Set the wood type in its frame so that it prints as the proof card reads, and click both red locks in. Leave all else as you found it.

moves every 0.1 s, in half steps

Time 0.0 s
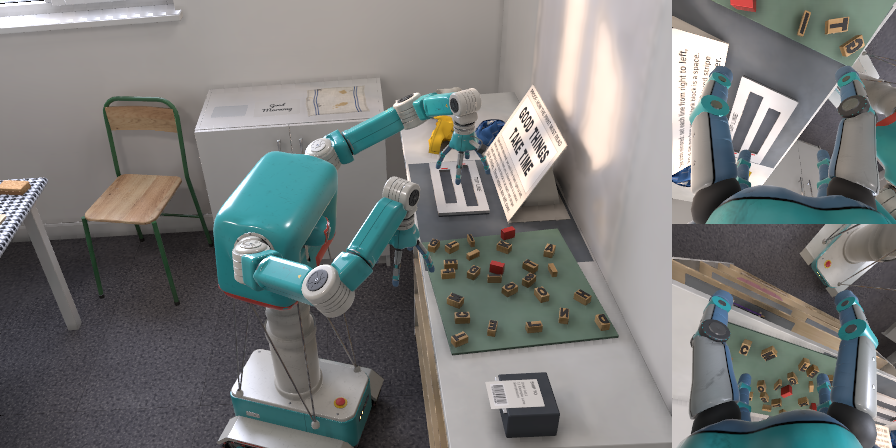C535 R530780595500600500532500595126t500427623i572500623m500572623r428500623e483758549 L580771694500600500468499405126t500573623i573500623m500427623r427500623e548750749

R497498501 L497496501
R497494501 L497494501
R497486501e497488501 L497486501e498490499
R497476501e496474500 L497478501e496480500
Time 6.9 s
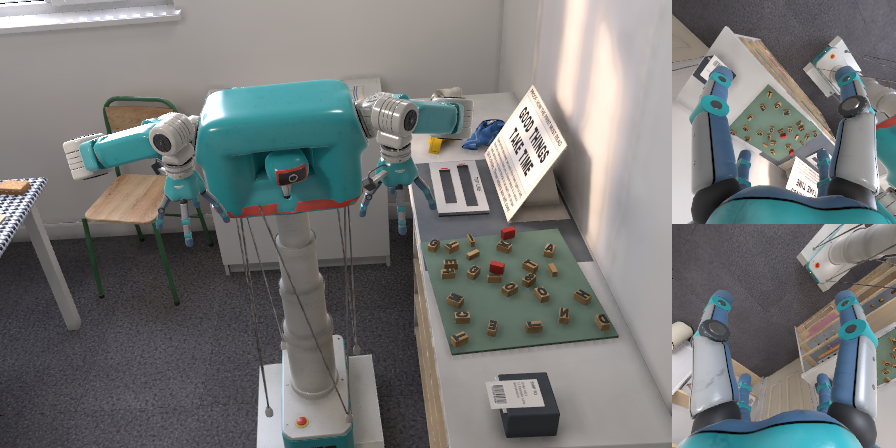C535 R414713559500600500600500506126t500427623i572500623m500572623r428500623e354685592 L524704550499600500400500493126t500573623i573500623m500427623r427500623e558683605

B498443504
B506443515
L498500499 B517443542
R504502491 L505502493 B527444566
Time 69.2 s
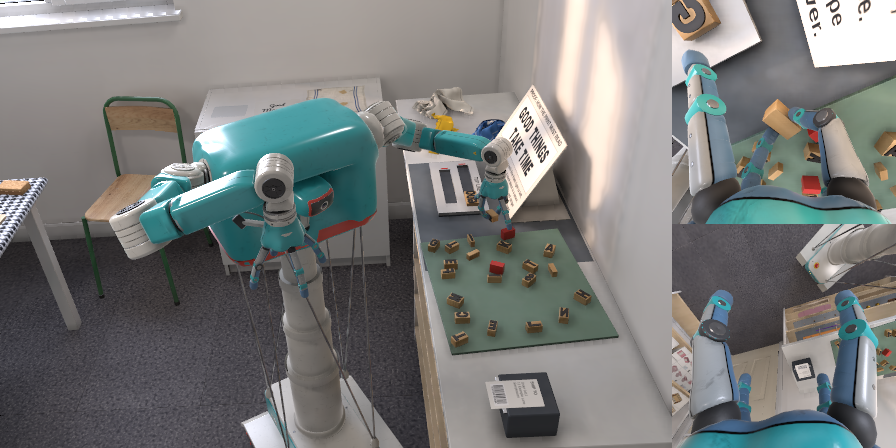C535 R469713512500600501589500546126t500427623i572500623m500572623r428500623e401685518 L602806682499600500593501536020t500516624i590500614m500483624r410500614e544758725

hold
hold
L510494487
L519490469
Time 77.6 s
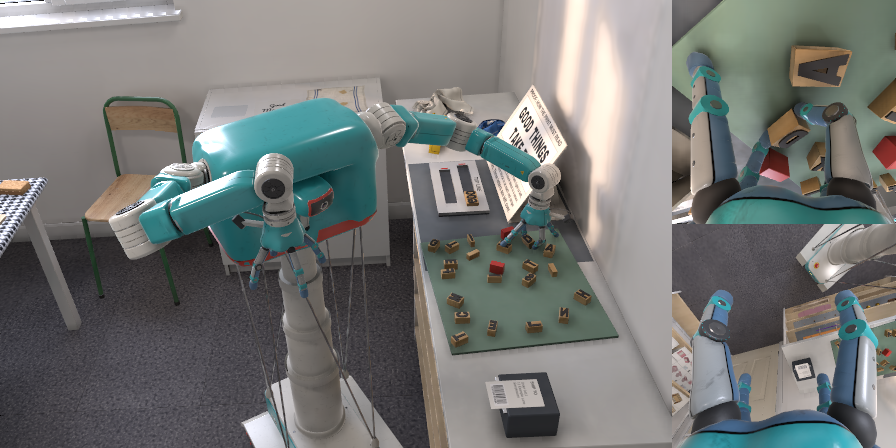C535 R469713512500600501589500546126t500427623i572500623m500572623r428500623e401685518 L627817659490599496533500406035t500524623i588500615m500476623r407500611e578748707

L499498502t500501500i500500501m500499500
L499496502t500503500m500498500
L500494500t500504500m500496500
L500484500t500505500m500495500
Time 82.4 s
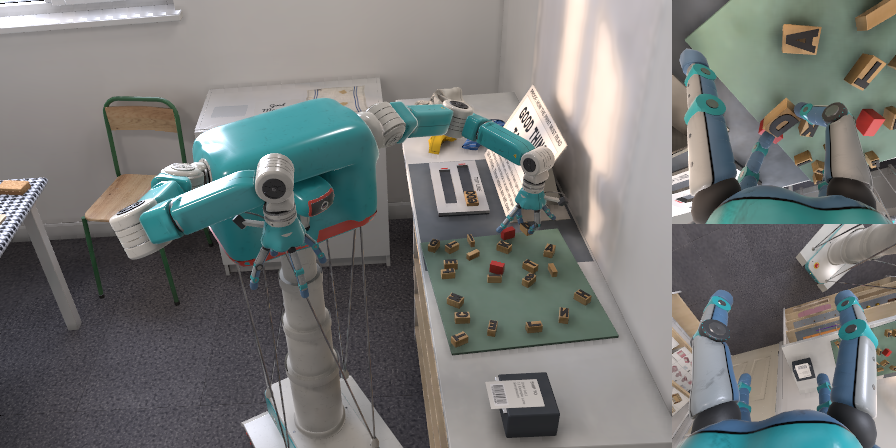C535 R469713512500600501589500546126t500427623i572500623m500572623r428500623e401685518 L621802659493600497536499407035t500524623i591500613m500475623r410500613e576741713

L418482520494476498500
L401490535494468498500
L393496549494462498500
L400496569494454498500e370512567
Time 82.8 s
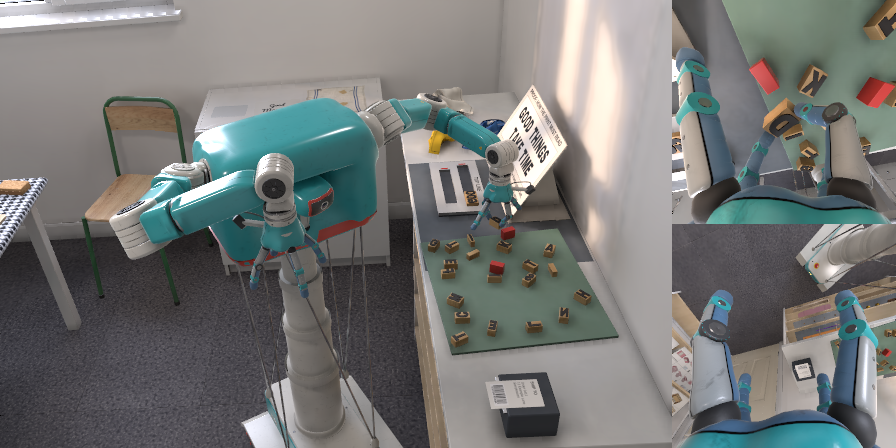C535 R469713512500600501589500546126t500427623i572500623m500572623r428500623e401685518 L599801668497600491558495419035t500524623i592500612m500475623r411500615e558740727

L416496587493450495500i499500501e345534550
L441496605495448496500e333560522
L462496616495446496500e347572488
L482500622497448497500i500500499e381554479
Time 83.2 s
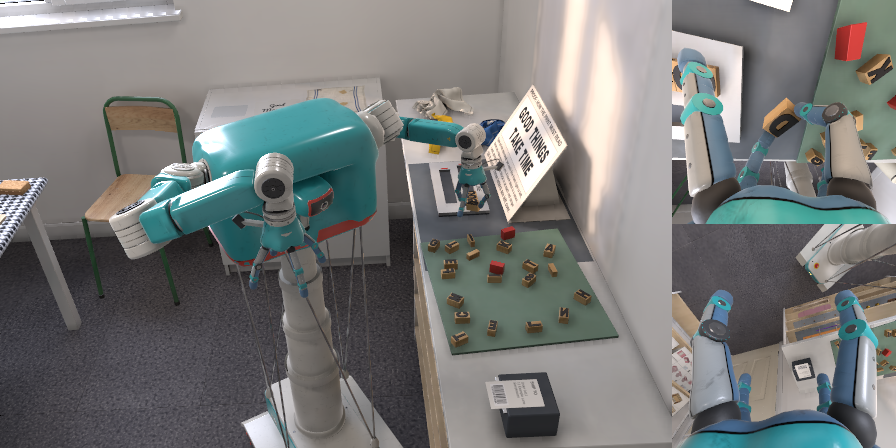C535 R469713512500600501589500546126t500427623i572500623m500572623r428500623e401685518 L588801691505599486585488449035t500524623i592500613m500475623r411500615e524752733

L498502625498450495500e420540473
L509506623498452495500e452524480
L515512619500456496500e475508492
L519518610500460494500e492516488
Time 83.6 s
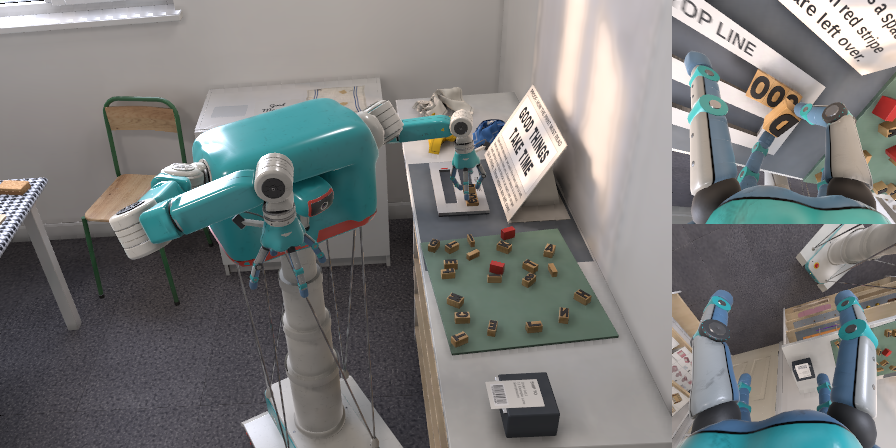C535 R469713512500600501589500546126t500427623i572500623m500572623r428500623e401685518 L591803718514598488597484482035t500524623i589500615m500475623r411500615e511757729

L517524594500466494500e500530478
L511522563500476496500
L506514537501486498500
L503506519503492499500
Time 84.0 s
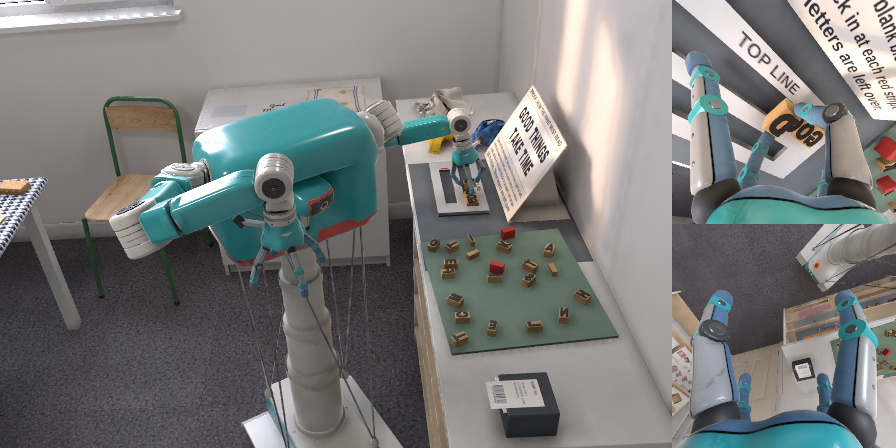C535 R469713512500600501589500546126t500427623i572500623m500572623r428500623e401685518 L593808731518598491598482498035t500524623i589500615m500475623r411500615e512761726

hold
L500498500500500500500
hold
hold
L499504497
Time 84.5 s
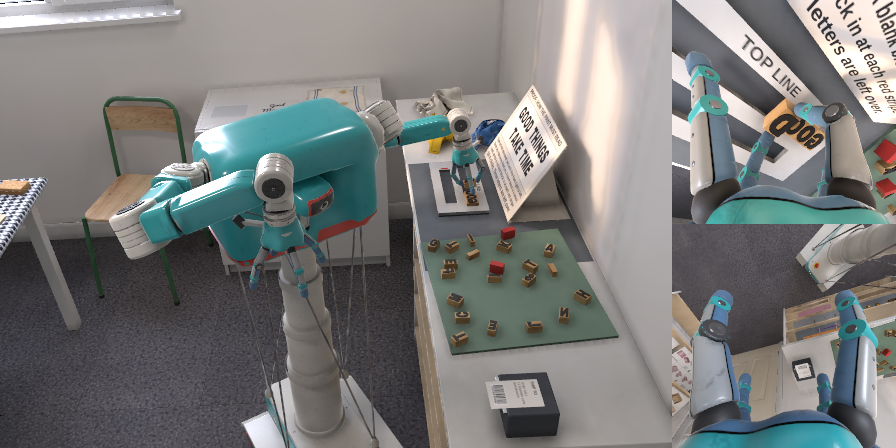C535 R469713512500600501589500546126t500427623i572500623m500572623r428500623e401685518 L593808731518598491598482498035t500524623i589500615m500475623r411500615e512761726

L498512495
L500516496
L501514498
L497508501
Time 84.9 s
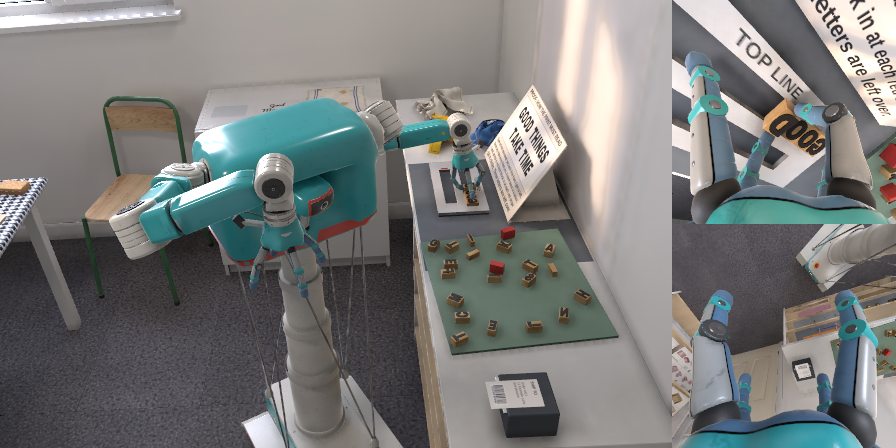C535 R469713512500600501589500546126t500427623i572500623m500572623r428500623e401685518 L593812730518598491598482498035t500524623i589500615m500475623r411500615e511762725

L495504502
L493500501499502502500
L496498500500502506500
L503500499500500515500
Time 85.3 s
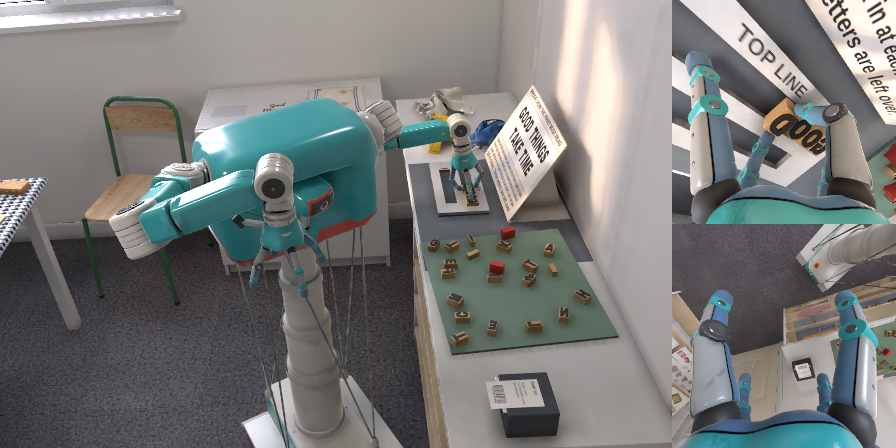C535 R469713512500600501589500546126t500427623i572500623m500572623r428500623e401685518 L592812730514599491599485498035t500525623i589500615m500476623r411500615e511762725

L507504499501500524500
L507506499502500522500
L508504497500500515500
L504500491501500509500t500497499
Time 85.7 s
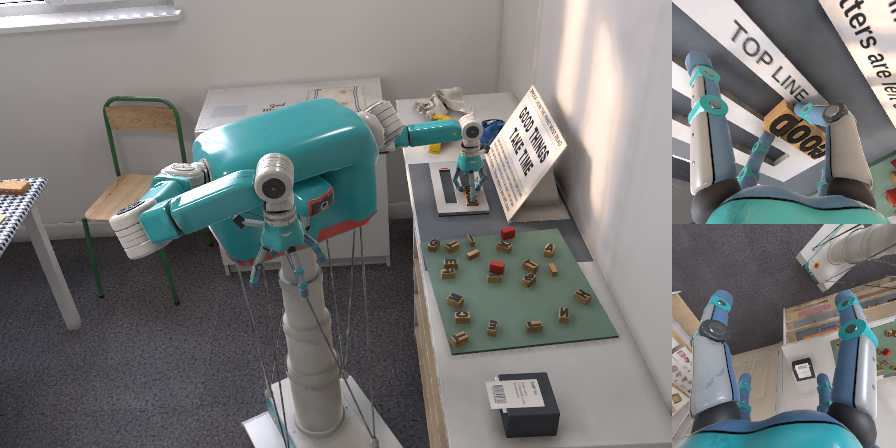C535 R469713512500600501589500546126t500427623i572500623m500572623r428500623e401685518 L594814729500600491600500498035t500524623i589500615m500475623r411500615e520760727

L500498489
L501500492
L500504496
hold
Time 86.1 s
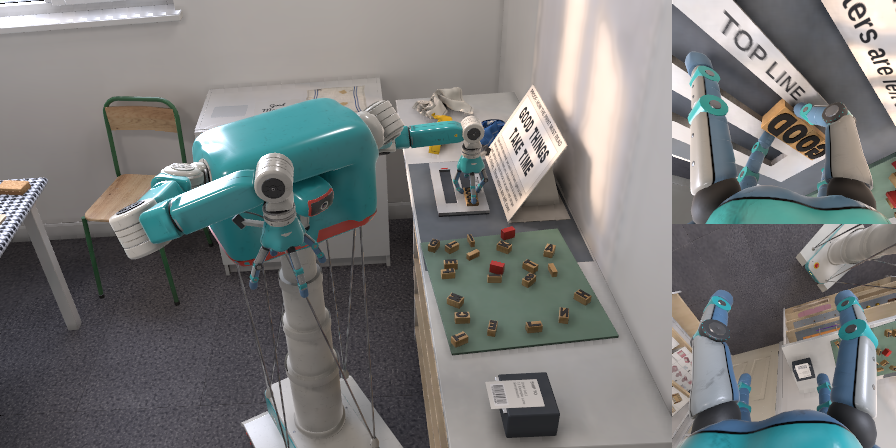C535 R469713512500600501589500546126t500427623i572500623m500572623r428500623e401685518 L594815728500600492600500498035t500524623i589500615m500475623r411500615e521761727

hold
L500498500t500499499i503500497m500502499r497500498
L500496500t500499500i501500499m500501500r499500499
L500494500t500501500i501500500m500499500r499500500
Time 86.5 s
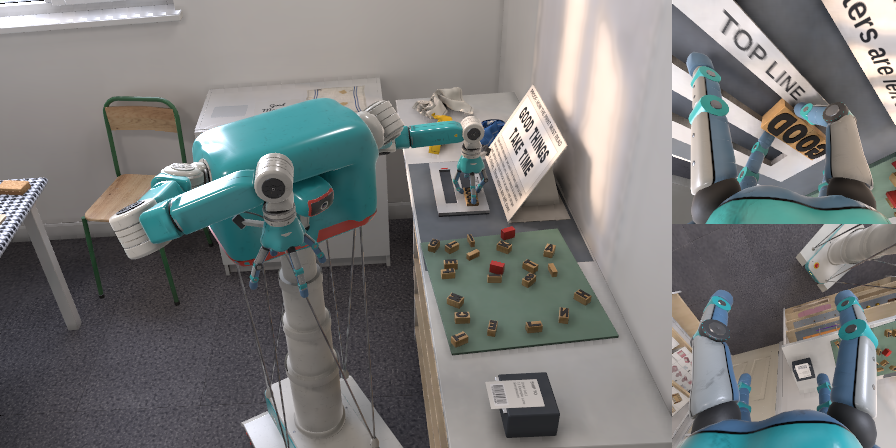C535 R469713512500600501589500546126t500427623i572500623m500572623r428500623e401685518 L594815728499600492600500498036t500524623i587500616m500475623r411500614e521761727

L500490500t500502500m500498500e499504497
L499478502t500504500m500496500r501500501
L500466500t500505500m500495500r501500501
L498454488500496500500i504500497r496500497
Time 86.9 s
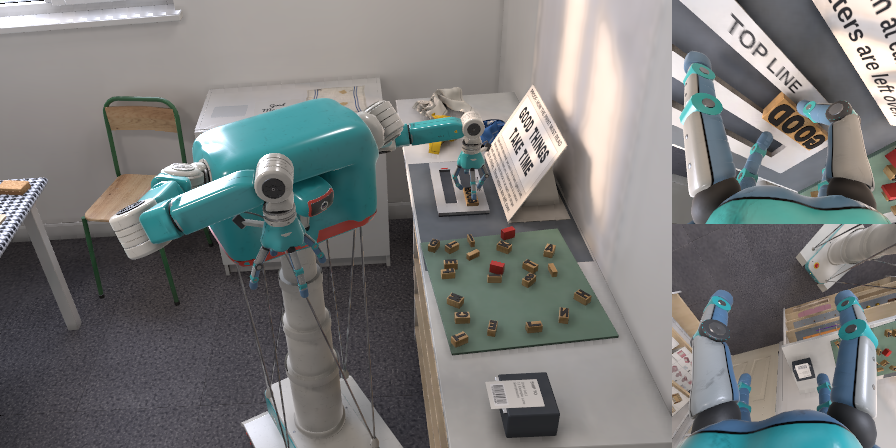C535 R469713512500600501589500546126t500427623i572500623m500572623r428500623e401685518 L593809728500600492600500498044t500529623i589500615m500471623r411500615e521760727

L496450472498492499500t500503500i506500496m500497500r495500496
L493458445498488499500i506500495
L490470420498484499500r496500497e494524482
L488484400498478499500i503500497r496500497e496528479
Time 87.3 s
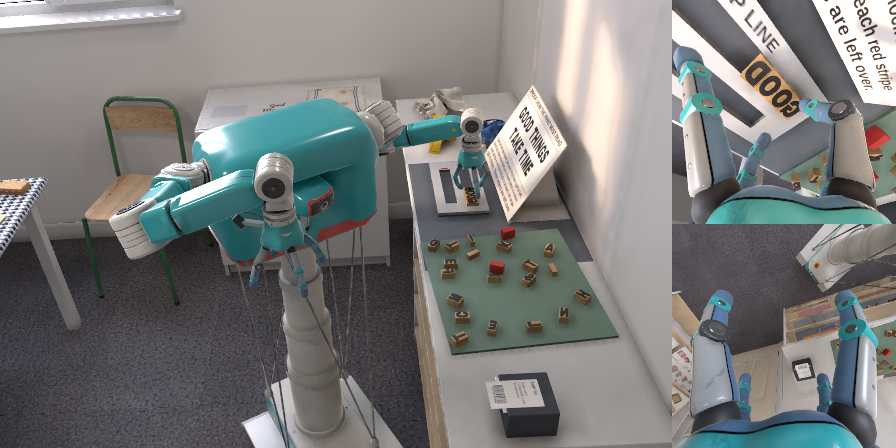C535 R469713512500600501589500546126t500427623i572500623m500572623r428500623e401685518 L592802713501600491600499508048t500531623i593500611m500469623r407500611e520761726

L484494387497476501500i503500497e500520485
L484498383496476500500i503500497e507508494
L485498381496474498500i502500498e515510491
L485496381496474498500e525510491
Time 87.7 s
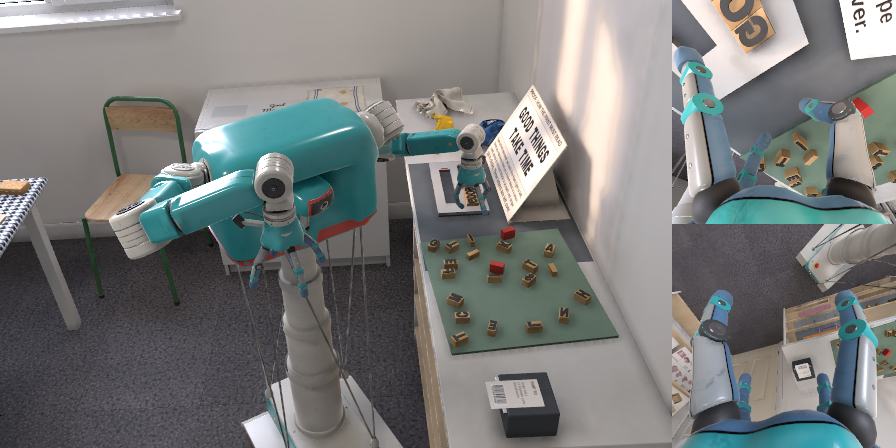C535 R469713512500600501589500546126t500427623i572500623m500572623r428500623e401685518 L588802687503599490596499527048t500531623i593500611m500469623r404500609e521765724

L485496381496474498500e542500498
L485498381496474500500i502500498e556496500
L484498383496474500500e572494493
L484506394496476498500i502500498e573496487
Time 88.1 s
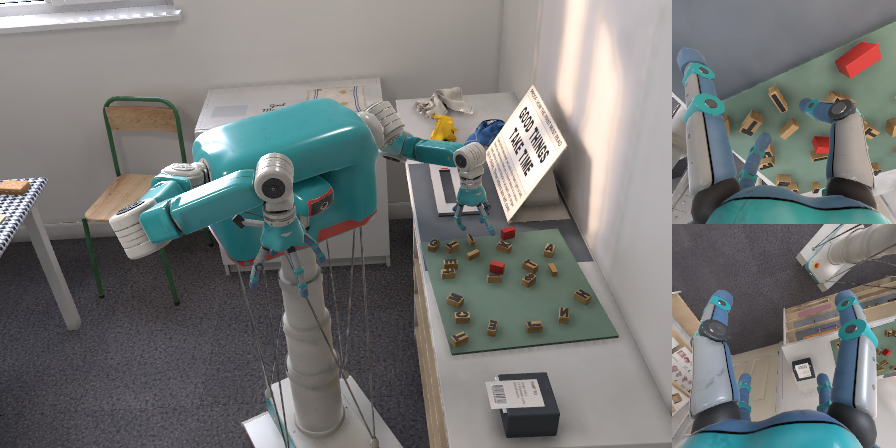C535 R469713512500600501589500546126t500427623i572500623m500572623r428500623e401685518 L584802661506599489589500545048t500531623i592500612m500469623r404500609e533764723

L486514408496480498500i504500496e565504479
L490518435497486501500e547504481
L494516463497492501500e524506484
L498508484498496499500e508506492
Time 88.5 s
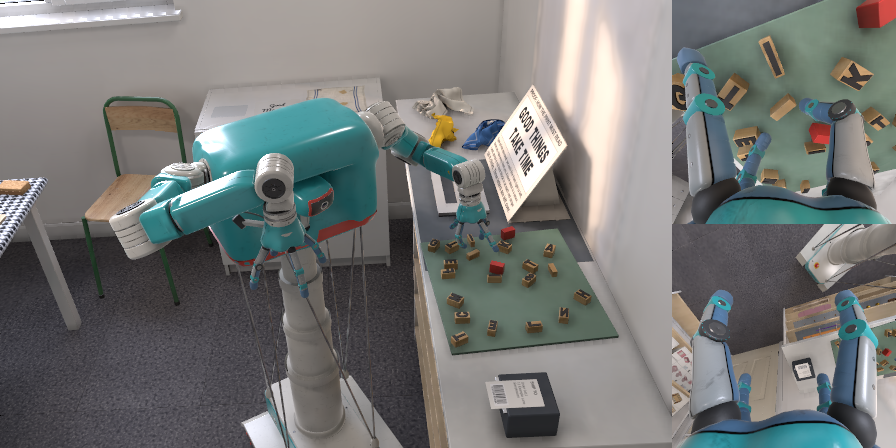C535 R469713512500600501589500546126t500427623i572500623m500572623r428500623e401685518 L582806649507599488585500553048t500531623i592500612m500469623r404500609e544765719

hold
hold
hold
L498512495500502500500
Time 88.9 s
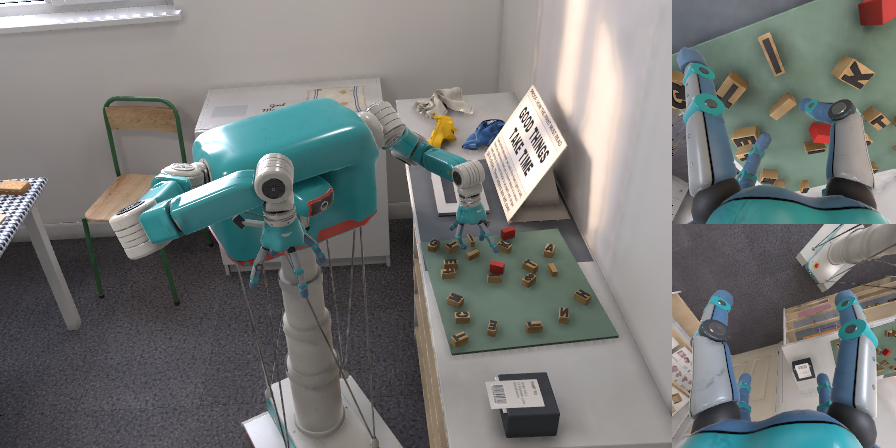C535 R469713512500600501589500546126t500427623i572500623m500572623r428500623e401685518 L582807649508599488585500553048t500531623i592500612m500469623r404500609e544766718

L496524490500504500500
L496530490
L499528493500502500500t500496500m500504500
L499520497t500495500m500505500
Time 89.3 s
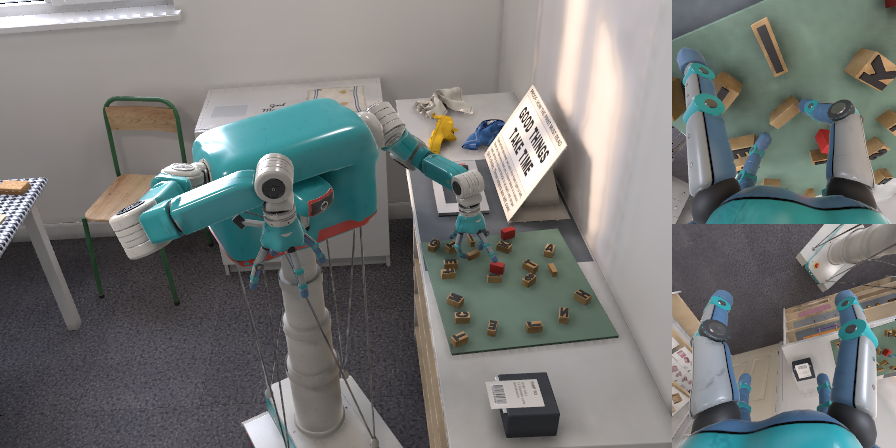C535 R469713512500600501589500546126t500427623i572500623m500572623r428500623e401685518 L582814647507599488586500551045t500529623i592500612m500470623r404500609e543768717

L498512499m500505500
L499504502t500495500m500505500
Lt500495500m500505500
Lm500505500
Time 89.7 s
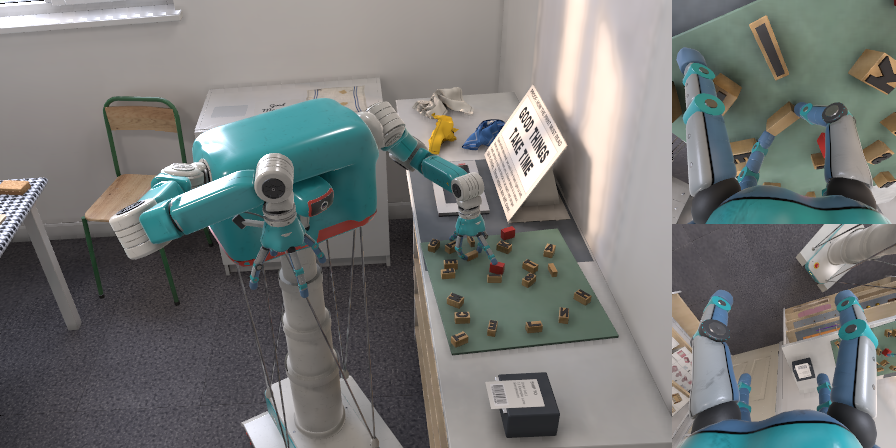C535 R469713512500600501589500546126t500427623i572500623m500572623r428500623e401685518 L582815647507599488586500551036t500524623i592500612m500475624r404500609e542768716

Lt500499500m500503499
L499486502t500498499i503500498m500504498r502500502
L499476502i502500498r503500503
L500466500i501500499
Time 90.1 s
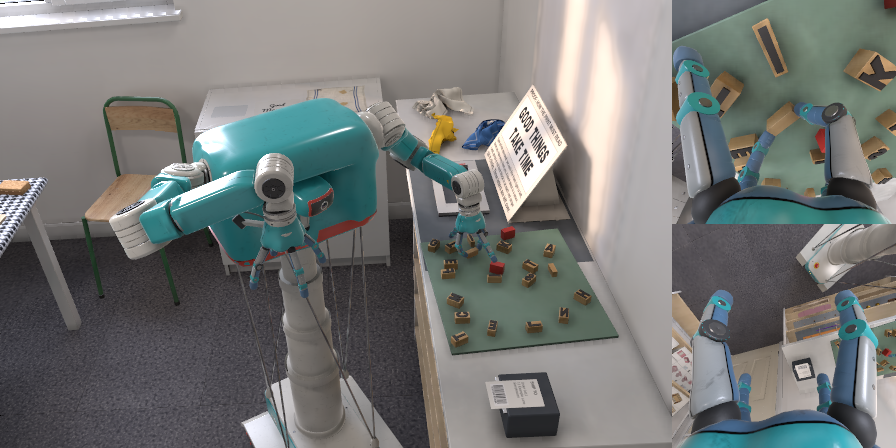C535 R469713512500600501589500546126t500427623i572500623m500572623r428500623e401685518 L582812647507599488586500551035t500524623i593500611m500476623r406500610e543768717

L500460500m500503499
L500466500i497500502
L500478500
L500488500
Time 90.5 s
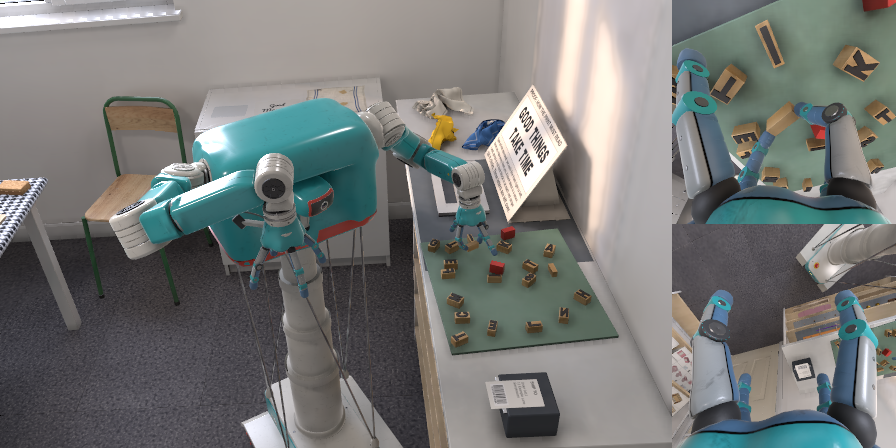C535 R469713512500600501589500546126t500427623i572500623m500572623r428500623e401685518 L582806647507599488586500551035t500524623i591500613m500476623r407500611e545767717

hold
hold
hold
L500484515500504500500
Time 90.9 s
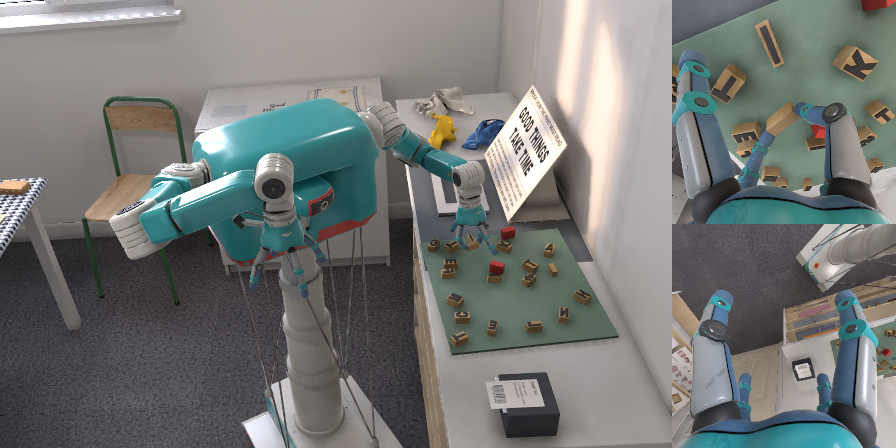C535 R469713512500600501589500546126t500427623i572500623m500572623r428500623e401685518 L582806647507599488586500551035t500524623i590500613m500476623r407500612e546767717

L503472534501506498500
L508472564503510497500
L512482592504516495500
L513490614504520495500
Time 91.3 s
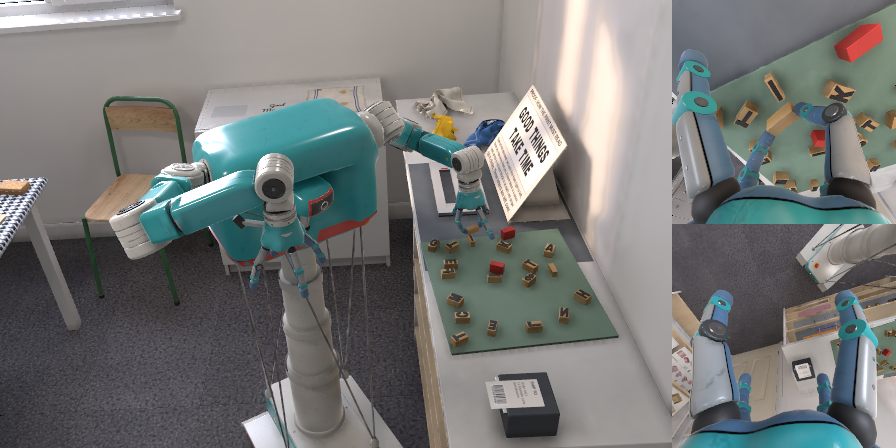C535 R469713512500600501589500546126t500427623i572500623m500572623r428500623e401685518 L584801663509599489591497542035t500524623i590500613m500476623r407500612e540758726

L515494630505522493500e412446550
L518496635506524492500e400484521
L517498637505524493500e404516497
L515498636505524493500e422530480
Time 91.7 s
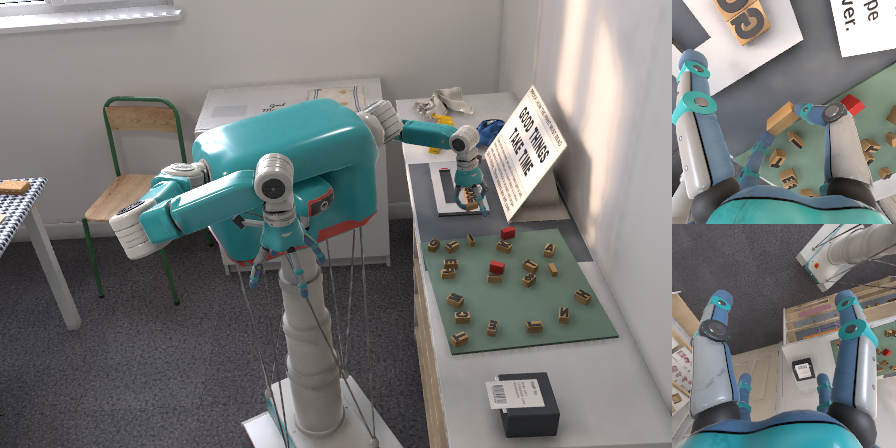C535 R469713512500600501589500546126t500427623i572500623m500572623r428500623e401685518 L588801692512599490596491526035t500524623i590500613m500476623r407500612e519753732

L514498634505524493500e442536474
L516504634506524492500e464530476
L515514632505524493500e482518486
L514520618505522493500e495504496
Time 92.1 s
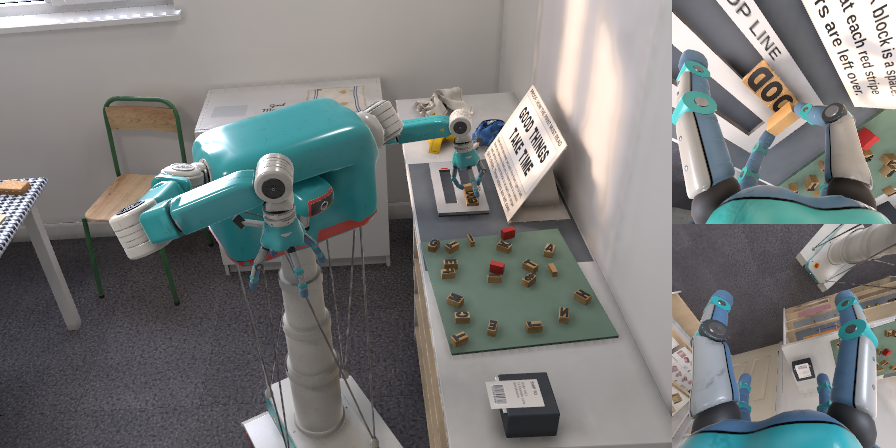C535 R469713512500600501589500546126t500427623i572500623m500572623r428500623e401685518 L592803721516598490598485509035t500524623i590500613m500476623r407500612e511758728

L512524602505518493500e505510493
L509520573504512495500e509512493
L505516541502508496500
L503506519
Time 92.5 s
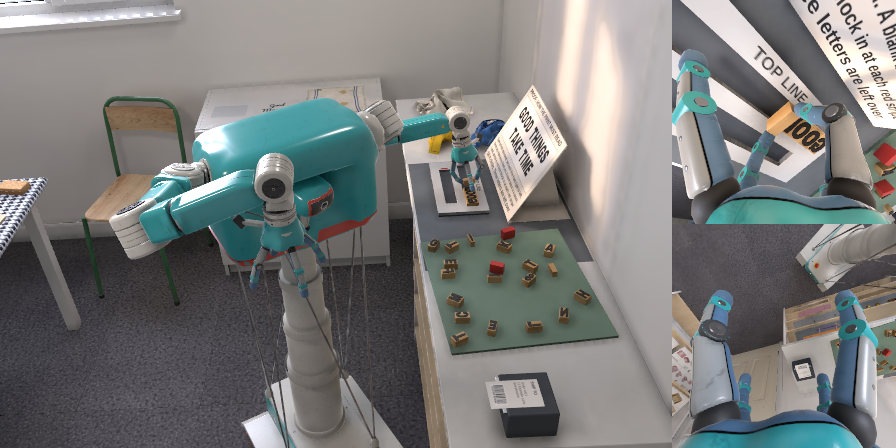C535 R469713512500600501589500546126t500427623i572500623m500572623r428500623e401685518 L593808735519598490598481500035t500524623i590500613m500476623r407500612e512760727

hold
hold
hold
hold
L500506500502500501500
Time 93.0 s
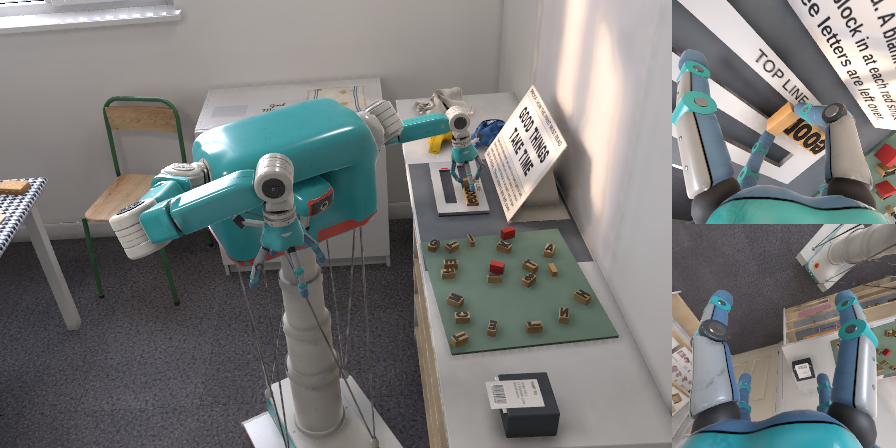C535 R469713512500600501589500546126t500427623i572500623m500572623r428500623e401685518 L594808735519598491598481500035t500524623i590500613m500476623r407500612e512760727

L500514500
L500516500
L500514500
L497510501
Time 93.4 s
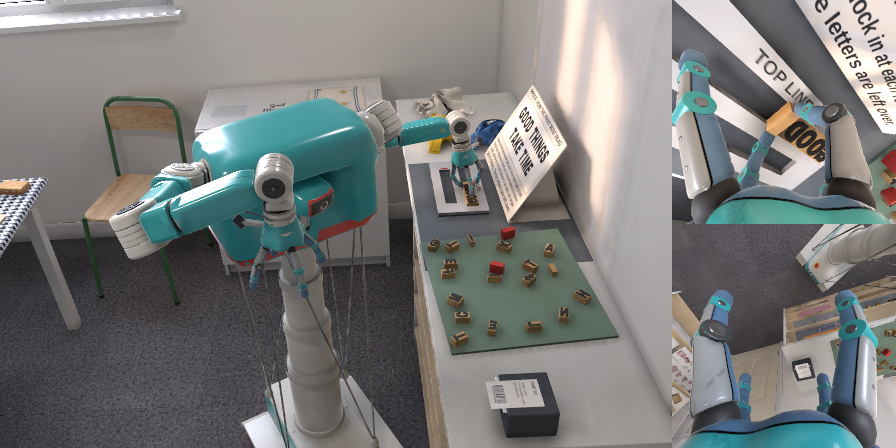C535 R469713512500600501589500546126t500427623i572500623m500572623r428500623e401685518 L594812735518598491598481500035t500524623i590500613m500476623r407500612e512761726

L496504500499500502500
L494500500
L496500500500500506500
L500502500500500515500
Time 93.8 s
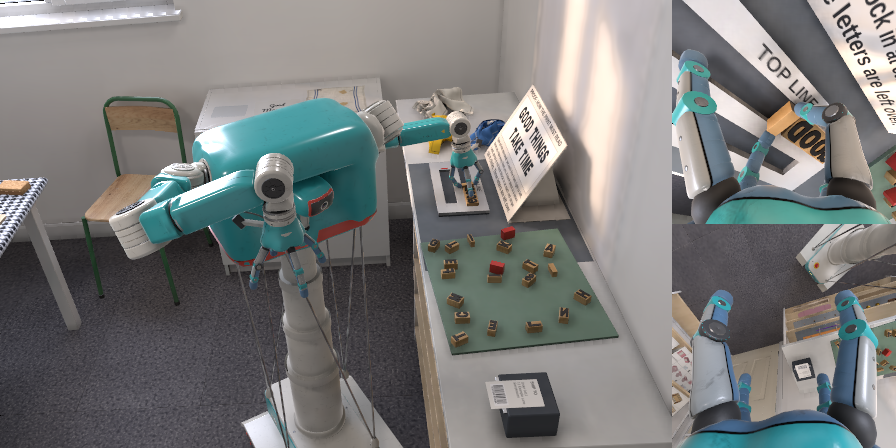C535 R469713512500600501589500546126t500427623i572500623m500572623r428500623e401685518 L593813735515599491599485500035t500525623i590500613m500476623r407500612e512761726

L506504500501498524500
L507504499502500522500m500502500
L506502496500500515500
L503500493499500508500
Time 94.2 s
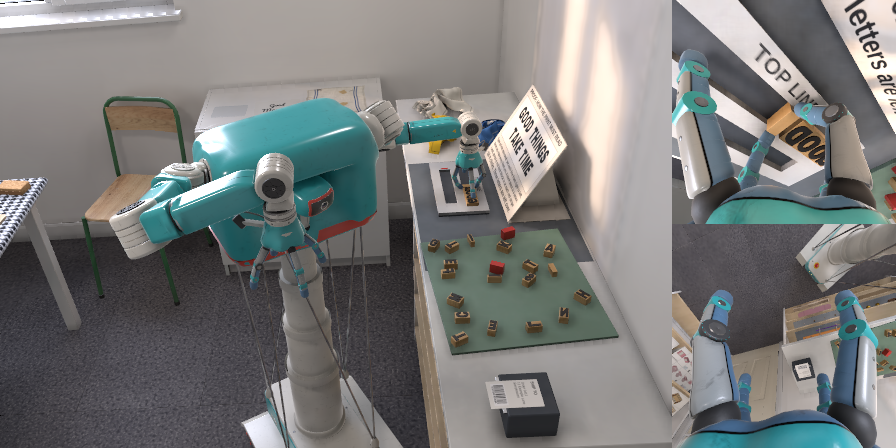C535 R469713512500600501589500546126t500427623i572500623m500572623r428500623e401685518 L594814735500600491600500500035t500524623i590500613m500475624r407500612e521759728

L502498490t500497499m500504499
L501498492
hold
hold
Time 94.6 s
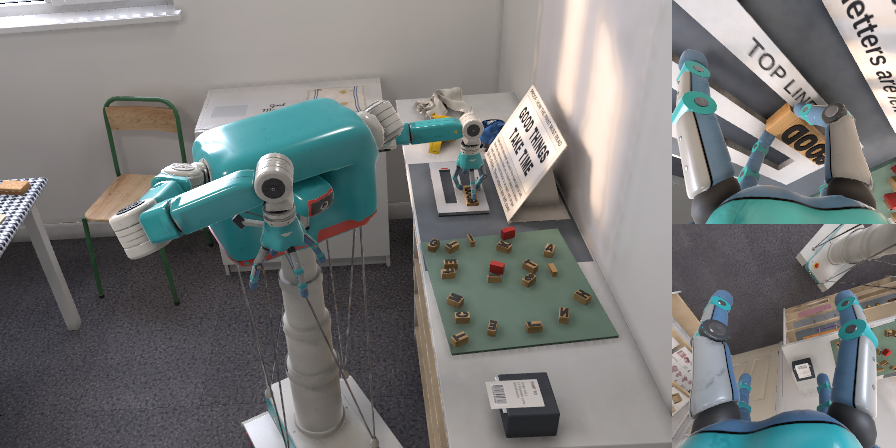C535 R469713512500600501589500546126t500427623i572500623m500572623r428500623e401685518 L594815733500600491600500500035t500524623i590500613m500475624r407500612e522759728

hold
L500496500m500503499
L500494500t500499500m500501500
Lt500501500m500499500
L500490500t500502500m500498500
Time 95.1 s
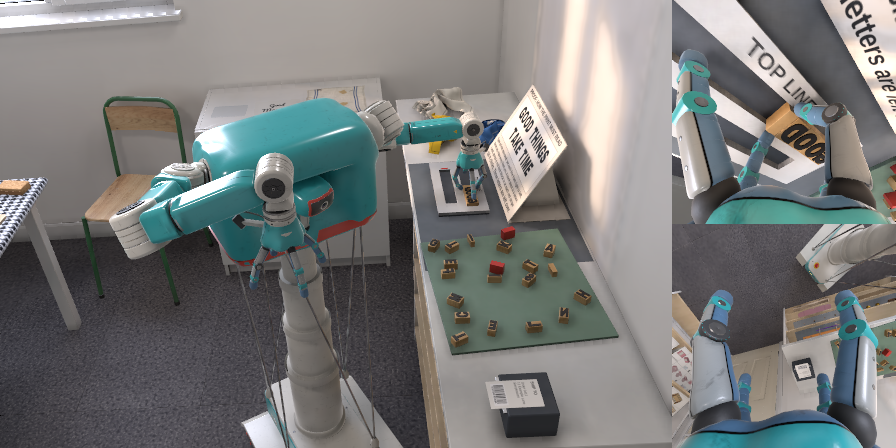C535 R469713512500600501589500546126t500427623i572500623m500572623r428500623e401685518 L594814733500600491600500500037t500524623i590500613m500474624r407500612e521759728

L500478500t500504500m500497500
L498466499t500505500m500495500e498494504
L495456491500510500500t500505500i503500498m500495500r498500499e495490507
L490452476500522500500i504500497r498500498
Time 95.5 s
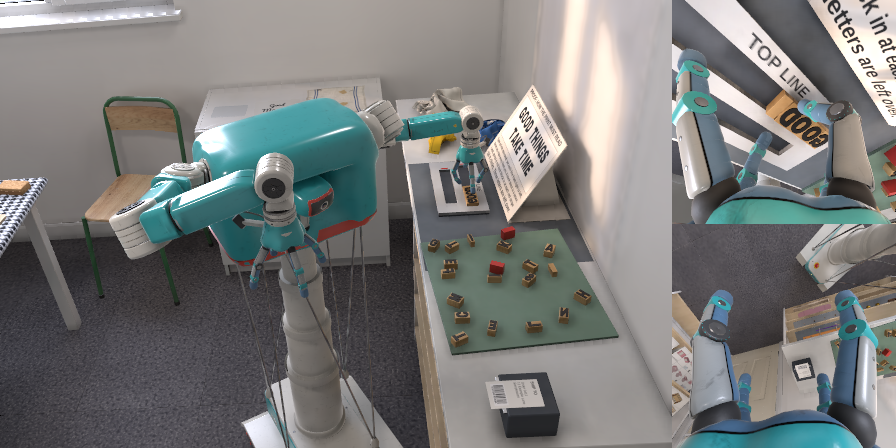C535 R469713512500600501589500546126t500427623i572500623m500572623r428500623e401685518 L593807732500600491600500495047t500530623i592500612m500470624r407500611e521757729

L484458454500542500500t500502500i505500496m500498499r497500498
L479472435500562500500r497500497
L479486420499578502500e496492505
L484494409499588502500
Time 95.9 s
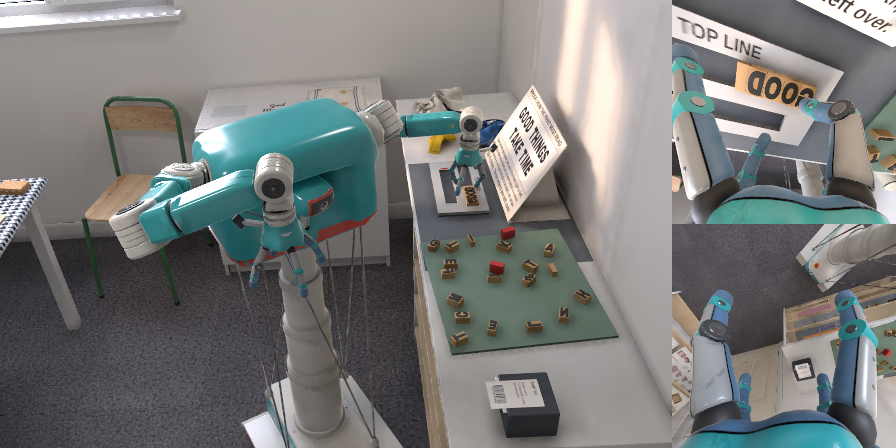C535 R469713512500600501589500546126t500427623i572500623m500572623r428500623e401685518 L589802716495600493585500447049t500531623i595500609m500469623r405500609e519754731

L493498406500594500500i501500499
L501498409500594500500
L511496411499594502500e558492500
L517496412499594502500e571494495
